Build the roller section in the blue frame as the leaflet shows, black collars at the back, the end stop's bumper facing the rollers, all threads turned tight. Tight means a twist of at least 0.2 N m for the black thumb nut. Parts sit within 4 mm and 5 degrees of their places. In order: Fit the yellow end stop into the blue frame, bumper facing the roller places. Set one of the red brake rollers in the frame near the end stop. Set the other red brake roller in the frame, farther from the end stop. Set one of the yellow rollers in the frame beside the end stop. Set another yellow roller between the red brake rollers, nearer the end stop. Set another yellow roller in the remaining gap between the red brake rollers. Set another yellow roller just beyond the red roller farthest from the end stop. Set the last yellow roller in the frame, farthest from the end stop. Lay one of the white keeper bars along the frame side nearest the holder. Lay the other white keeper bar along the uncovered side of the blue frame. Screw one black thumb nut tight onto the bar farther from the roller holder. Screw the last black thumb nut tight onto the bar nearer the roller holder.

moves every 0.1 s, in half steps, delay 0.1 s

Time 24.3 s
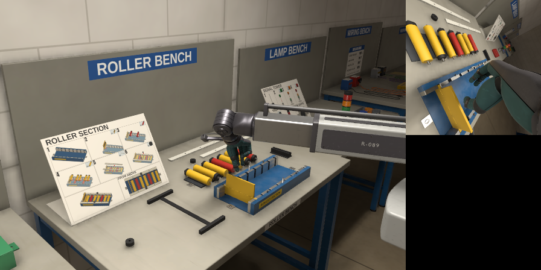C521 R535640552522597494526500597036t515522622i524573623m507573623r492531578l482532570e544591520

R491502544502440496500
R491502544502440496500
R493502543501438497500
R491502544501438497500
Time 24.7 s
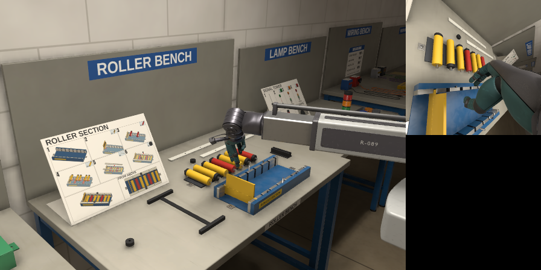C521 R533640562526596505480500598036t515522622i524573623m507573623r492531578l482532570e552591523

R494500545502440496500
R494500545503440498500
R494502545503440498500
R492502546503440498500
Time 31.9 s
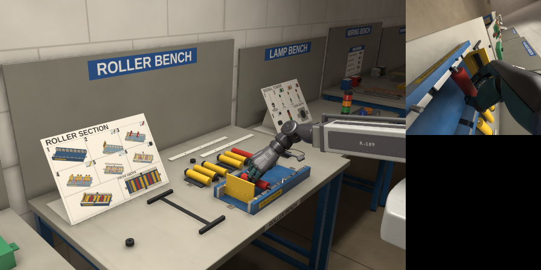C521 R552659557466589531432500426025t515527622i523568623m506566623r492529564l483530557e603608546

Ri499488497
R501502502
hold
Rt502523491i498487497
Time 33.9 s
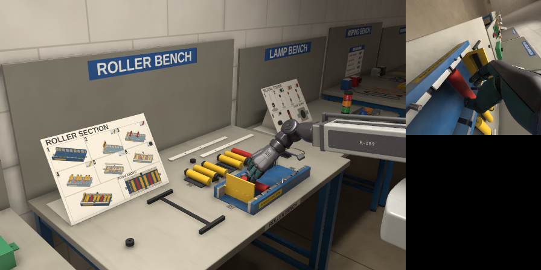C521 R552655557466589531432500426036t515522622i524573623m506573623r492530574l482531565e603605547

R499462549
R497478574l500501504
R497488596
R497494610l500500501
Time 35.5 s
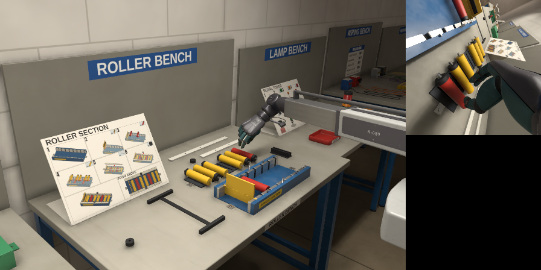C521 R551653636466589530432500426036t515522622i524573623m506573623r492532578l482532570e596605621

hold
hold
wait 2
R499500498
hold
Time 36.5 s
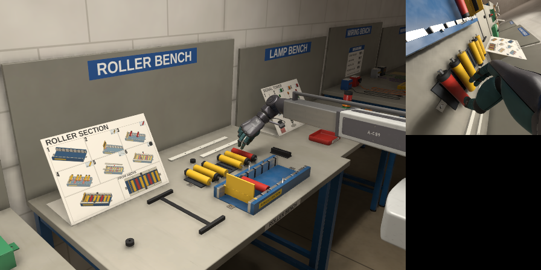C521 R551654637467589531432500427036t515522622i524573623m506573623r492532578l482532570e596606622

R500526500502498499500
R498534501
R498536501
R500532500
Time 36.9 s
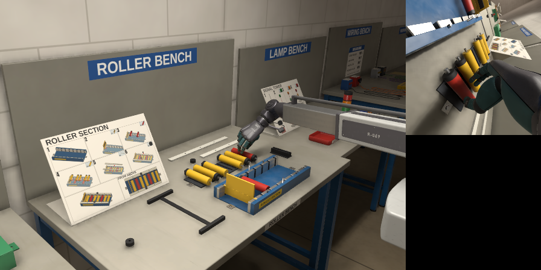C521 R551661637467589531433501426036t515522622i524573623m506573623r492532578l482532570e596611622

R500522500
R500514500
R500508500
hold
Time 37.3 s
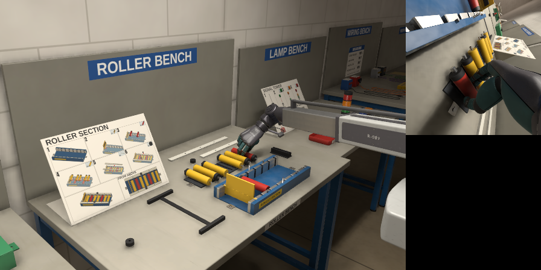C521 R551665637467589531433501426036t515522622i524573623m506573623r492532578l482532570e596615622

hold
Rt500502500i500498500m500498500
Rt500505500i500494500m500494500
hold
Rt501500500i500494500m500494500
Rt501509497i499496499m500497498r500499498l500500499
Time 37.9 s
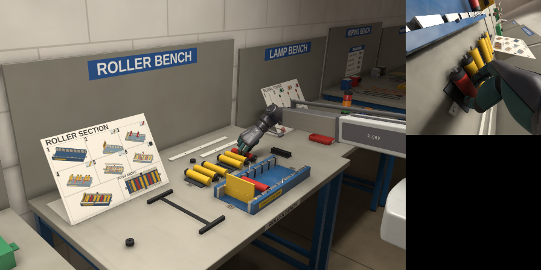C521 R551665637467589531433501426030t515524622i524569623m506568623r492532578l482532570e596615622

Rt503524492i498489497m499490496r500499496l501499497
Rt504537484i497483495m499485493l501499496
Rt505538482i498481494m499483492r500499496l502499496
R500498500t505538482i498479494m500482492r500499496l502500496
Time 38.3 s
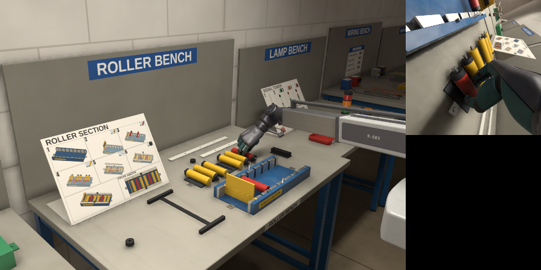C521 R551665637467589531433501426026t515526621i523567623m506566622r492531576l482532568e596615622

R500488500r500499496l502500496
R500472500500502500500m499482492r500499496l501499496
R501454497500508500500t504534484i497481494m498483493r500499496l500499496
R501444494500516500500t504530487i497484495m498486494r500499496l500499496
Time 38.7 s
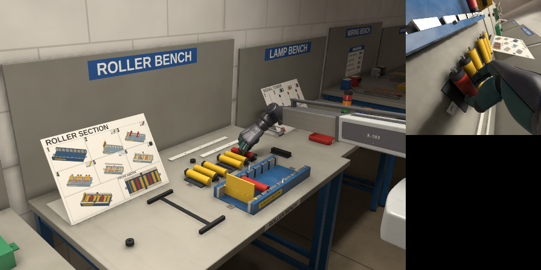C521 R551663637467589531432501426024t515527622i525567623m508566622r492530572l484531563e596613622

R505454489500528500500t504526489i497486496m499488495r500499496
R506468484500542500500t503524491i497487497m499489496r500499496l500500498
R506480484500550500500r500500496
R504488485500554500500l500501499
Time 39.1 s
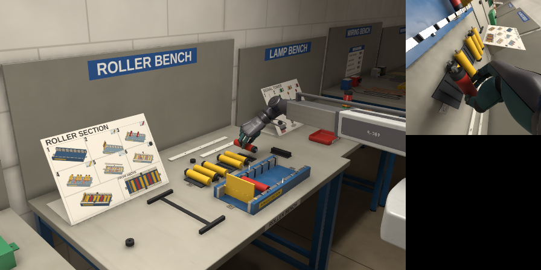C521 R552653635475589538418501442025t515527621i524567623m506566622r492528567l483530558e598604613

R503494483501556502500t503523492r500500497
R507494481501556502500t503522492r500500497
R509494477500558500500t503523492
R509496474500560500500
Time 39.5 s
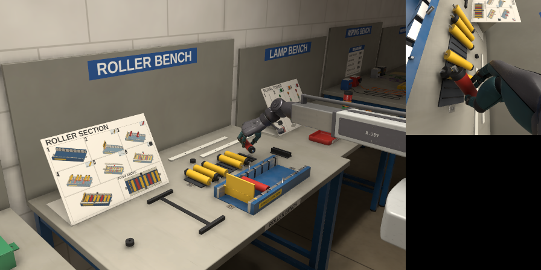C521 R554651631492589545402500481025t515526622i523567623m506566622r492528565l483531557e598603596

R512496471502560499500t503525491
R514496467502560499500
R516496463502560499500
R519496461500560500500t502525491
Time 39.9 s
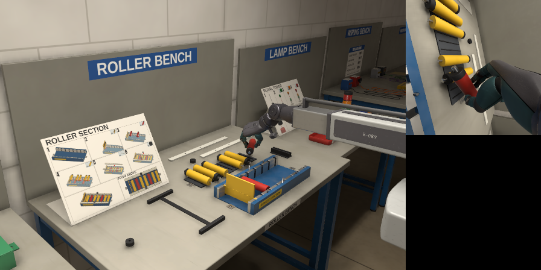C521 R557650626510589544402501521025t515526622i523567623m506566622r492529564l483531557e594602579

R521496457500560500500i499486496
R522498454501560497500
R521500459501558497500
R520500462501556497500t503527490i498485496m499488495
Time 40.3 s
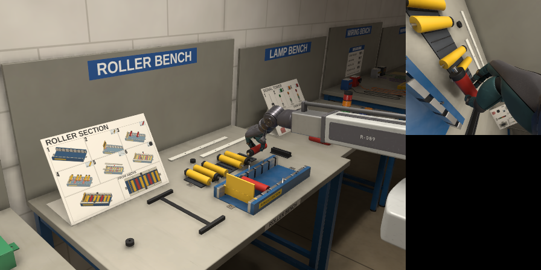C521 R563649615530589534426500567025t515526622i524567623m506566622r492529564l483531557e588601564

R521498464499556498500t503529488i498484496m499487495
R521498464499556498500t504530488m499486495
R522500461499560498500t504530487m500486494
R524502460501562497500t504530488
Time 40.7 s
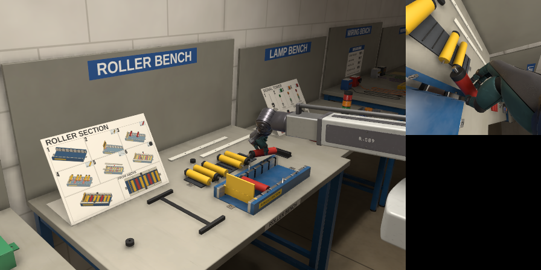C521 R568649606541589519460500591025t514527622i525567623m505566622r492529564l483531557e580601556

R523502463499560496500t503528489i497484496m500487495
R523502466498560497500
R520504469497560499500t503526490i497486496m499489495
R520506472499562498500t503524491m499489496
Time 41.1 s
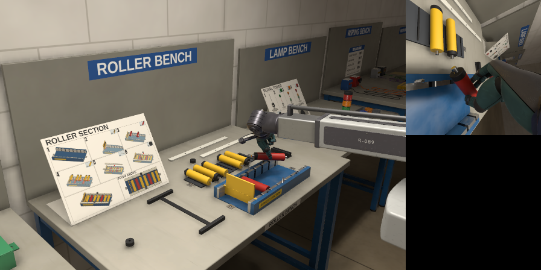C521 R573649597545589499504499600025t514526622i524567623m506566623r492529564l483531557e572601554

R518506476498562497500t503523492i498487497m500490496
R515508480496558498500
R513508484497552499500t503525491
R513510487499544498500
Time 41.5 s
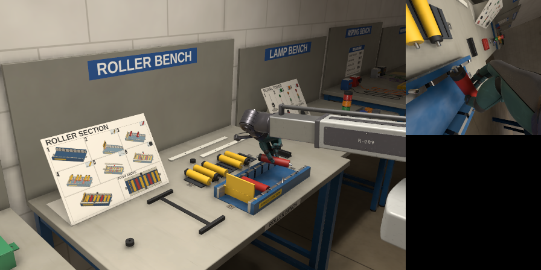C521 R576651590540589479547499588025t515526622i524567623m506566622r492529564l483531557e566603559

R509512489498530497500t502523491
R506512491496516498500
R502506496497508499500
hold
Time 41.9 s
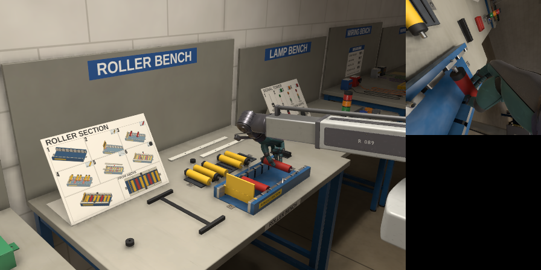C521 R578653587534589470566499575025t515527622i524567623m507566622r492529564l483531557e565605563

hold
hold
hold
R502500503
hold
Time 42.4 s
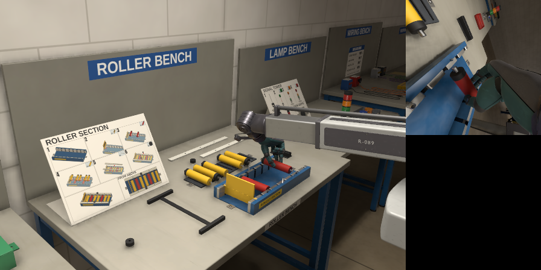C521 R578654587534589469568500573025t515527622i524567623m507566622r492529564l483531557e564605564

hold
hold
R498508501499498498500
R498518501
R498524501499500498500
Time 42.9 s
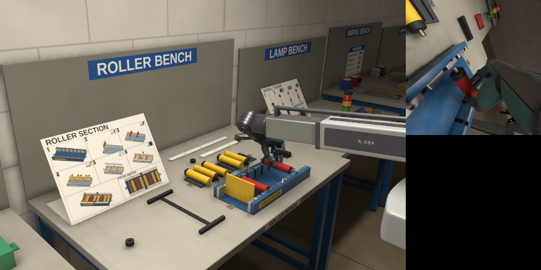C521 R578654587534589469568500574025t515527622i524567623m507566622r492529564l483531557e564606564

R499524503499500498500
R499522503
R501518502
R500510500
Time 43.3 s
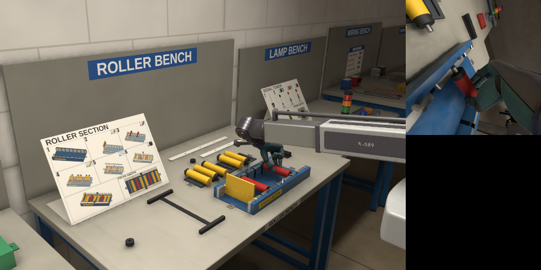C521 R578659587536588469567499574025t515527622i524567623m507566622r492529564l483531557e564611564

hold
hold
R501500502t501517495i499489498m499492498
Rt500506498i500496499m500497499r500500499
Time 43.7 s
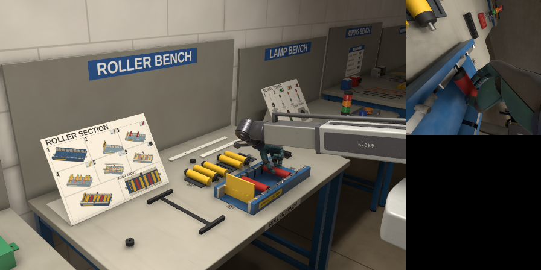C521 R578661587535588469567499574025t515527622i524567623m506566622r492529564l483531557e563612564

Rt500499500i500501500m500501500r500499500
Rr499500500
Ri499501500m500501500r500500499
Rt500499500i500501500m500501500r500501500
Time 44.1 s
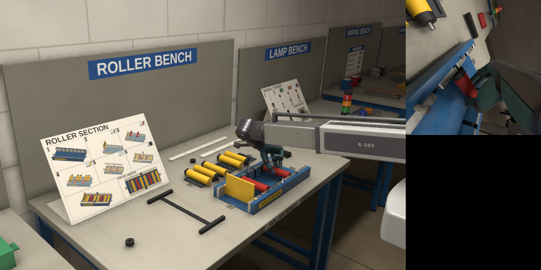C521 R578661587535588469567499574029t515525622i524569623m506568623r492528565l483531557e564612564

Rt500497500i500503500m500503500
Rt500496500i500504500m500505500r500500503l500500503
Rt500497500r500499505l500500505
Rt500499500r499501509l500501510
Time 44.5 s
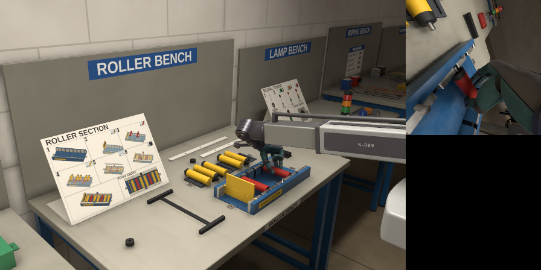C521 R578661587535588469567499574034t515522622i524572623m506570623r493529565l483531557e564612564

Rl500500506
R499488503
R498472501498498501500r500501503l500501502
R490460499498492501500r500501503l500501502
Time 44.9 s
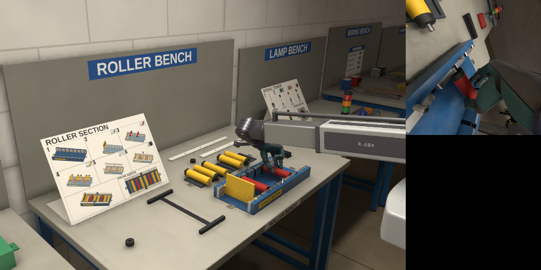C521 R578659587535588469567499574037t515521622i524574623m506573623r492530574l482531565e564611564

R482454498500484500500l500501502
R473464496502470499500i500499500r500501502l500501504
R466478496501458502500
R458490495501448502500
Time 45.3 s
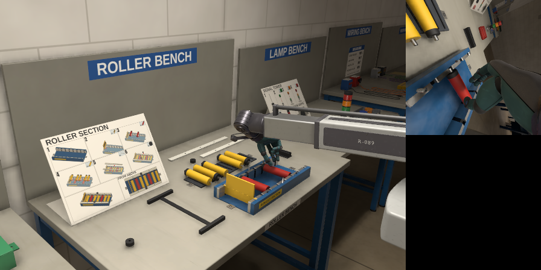C521 R574651586539588473557500582037t515521622i524573623m506573623r492531577l482532568e562603560

R452496494501442502500
R449498493501440504500l500500501
R451500492501440504500
R452502494501440504500
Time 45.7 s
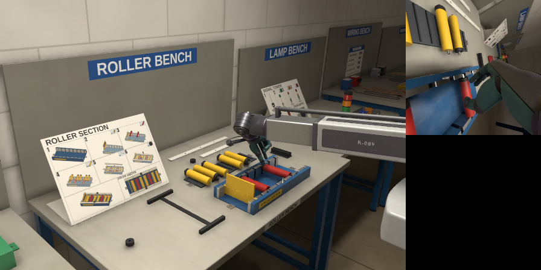C521 R563650585545589494512500599036t515521622i524573623m506573623r492531578l482532570e561602548

R451502495501440504500
R452500494499440503500
R452500494499440503500
R452502494499440506500
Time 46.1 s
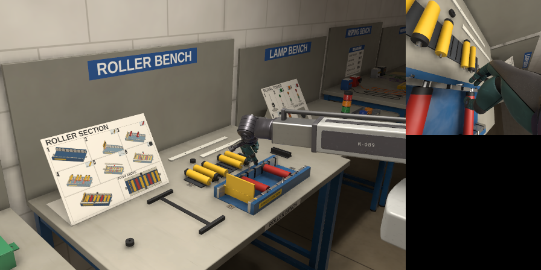C521 R552649584542589514467500595036t515521622i524573623m506573623r492531578l482532570e564601540

R452502494497440507500
R453502495498442504500
R453500495498440504500
R455500497498440504500
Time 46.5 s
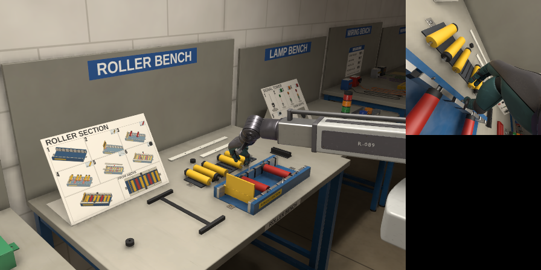C521 R541650583530590530429500570036t515521622i524573623m506573623r492531578l482532570e569601538

R455500497497440502500
R455502497495440503500
R455502497495442503500
R458500499497448502500
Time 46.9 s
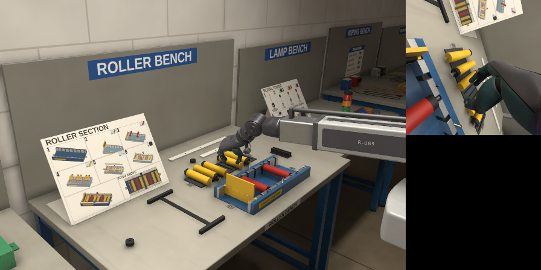C521 R530650582514591538405501532036t515521622i524573623m506573623r492531578l482532570e571600542

R460500501497452502500
R454502500497450502500
R443502497496448501500
R438502498496446501500
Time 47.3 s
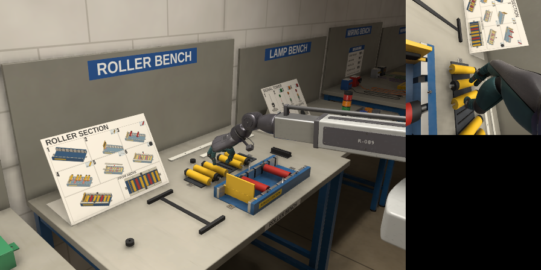C521 R519650581498592539400501494036t515521622i524573623m506573623r492531578l482532570e569600551

R441504499496442501500
R447506500496440501500
R455506501494440499500
R462508501494446499500
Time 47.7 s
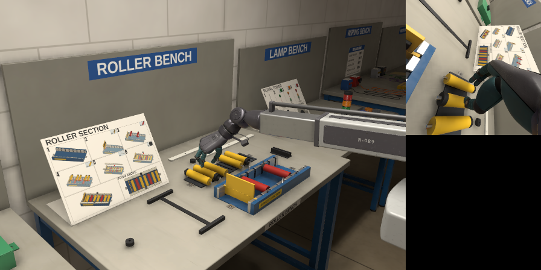C521 R506651580483593533412501452036t515521622i524573623m506573623r492531578l482532570e559601563

R467510501496454501500
R472512502497466499500
R482510502497480499500
R491506501
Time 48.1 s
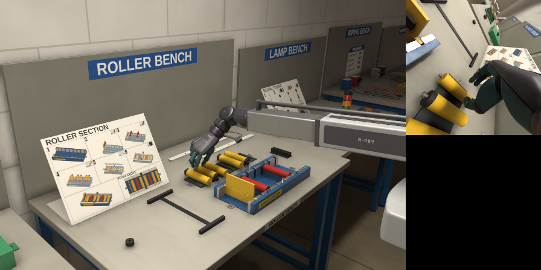C521 R499653579475594525431501427036t515521622i524573623m506573623r492531578l482532570e549603573

hold
hold
R501506502
R499514503
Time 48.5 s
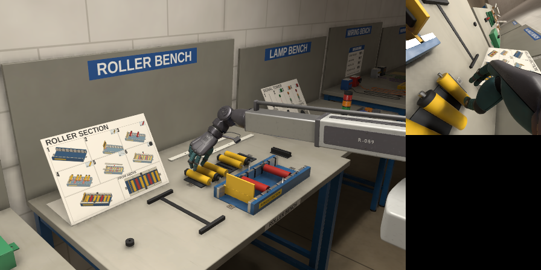C521 R498654579474594524433500426036t515521622i524573623m506573623r492531578l482532570e547604575

R501526504499500498500
R502536503
R502536503
R501530502
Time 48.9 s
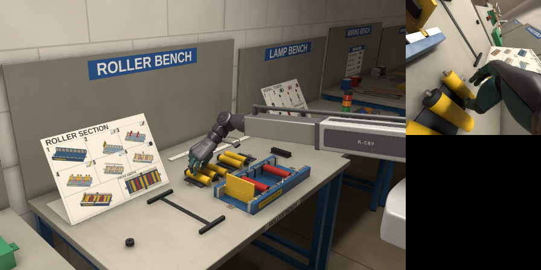C521 R498659579475594523433501426036t515521622i524573623m506573623r492531578l482532570e547608575

R501524502
R501516502
R501508502
hold
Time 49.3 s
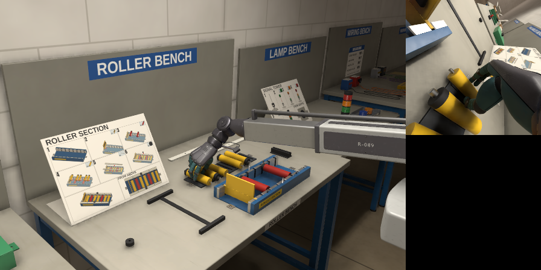C521 R498665580475594523433501426036t515521622i524573623m506573623r492531578l482532570e547613575

hold
Rt500501500i500496500m500498500
Rt500505500i500493500m500495500
Ri500493500m500495500
Rt500504500m500495500
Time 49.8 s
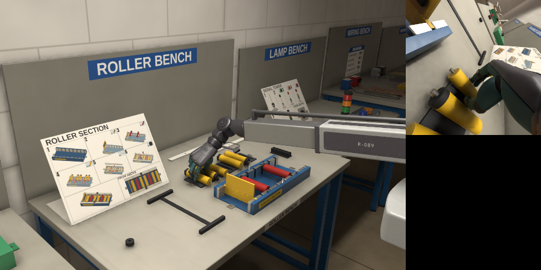C521 R498665580475594523433501426033t515523622i524569623m506571623r492531578l482532570e547613575

Rt501506499i500494499m500497499
Rt503521493i498487497m499491496r500499496l501499498
Rt505534485i497480494m499484493l501499496
Rt505538482i497478493m499484493r500499496
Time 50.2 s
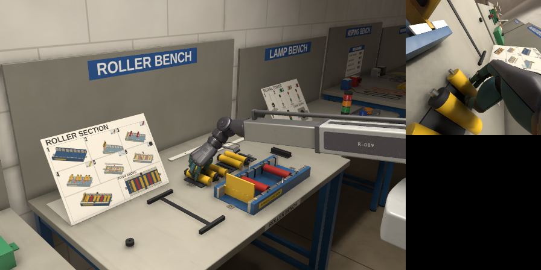C521 R498665580475594523433501426025t515525622i524566623m506566622r492531577l482532569e547613575

R501496502t505538482i497476493m500483493r500499496l502499496
R501486502r500499496l502500496
R501472502t505534484i496477493m499485494r500499496l501500496
R506448498498500501500t505529488i497481495m498487495r500499496l501499496
